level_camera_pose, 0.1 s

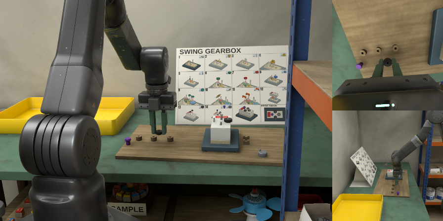R -40 407 1112, 0 100 0, 97 0 -26, 23. Base. Camera 467, -1 30 96, 100 4 0
R490602528500600500597500474023 B500500500

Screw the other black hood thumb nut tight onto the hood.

R497599528500600499599500514017
